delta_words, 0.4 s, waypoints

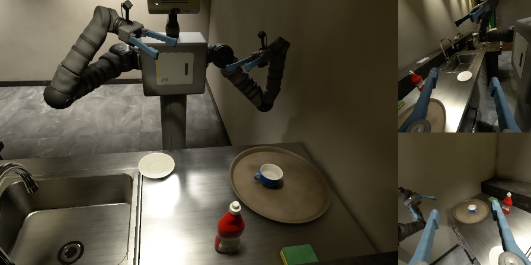R -106 314 889, 90 25 -36, -38 1 -93, 124. L 188 437 1032, -82 20 -54, -44 40 81, 124. Camera 772, 3 61 79, 100 -5 0

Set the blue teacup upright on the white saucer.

R right 0 L left 37 near 66 tipaway 25 tipleft 8
